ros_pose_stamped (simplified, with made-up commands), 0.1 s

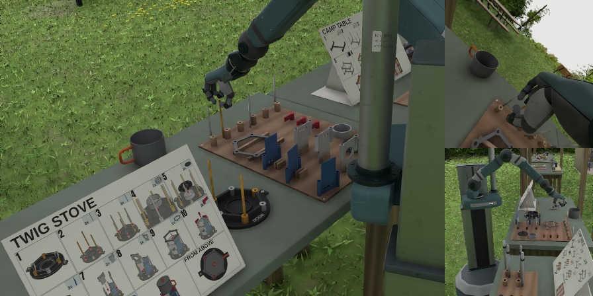R 312 639 139, 4 9 -99, 39 92 10, 5, tips 18 32 106, 18 62 108, 6 43 74. Base. Camera -865 66 737, 78 38 -49, 39 -92 -10
pose: {position: {x: 0.3122, y: 0.6390, z: 0.1386}, orientation: {x: 0.200, y: 0.979, z: 0.049, w: 0.008}}
gripper: {position: 0.0054}
thumb: {thumb_x: 0.0176, thumb_y: 0.0321, thumb_z: 0.1064}
index: {index_x: 0.0178, index_y: 0.0622, index_z: 0.1081}
middle: {middle_x: 0.0059, middle_y: 0.0429, middle_z: 0.0737}
base: {forward: 0.0000, left: 0.0000, turn_left: 0.000}

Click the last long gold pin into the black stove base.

pose: {position: {x: 0.3615, y: 0.6534, z: 0.1353}, orientation: {x: 0.225, y: 0.973, z: 0.051, w: 0.013}}
gripper: {position: 0.0057}
thumb: {thumb_x: 0.0176, thumb_y: 0.0315, thumb_z: 0.1062}
index: {index_x: 0.0174, index_y: 0.0618, index_z: 0.1080}
middle: {middle_x: 0.0058, middle_y: 0.0431, middle_z: 0.0741}
base: {forward: 0.0001, left: 0.0000, turn_left: 0.000}
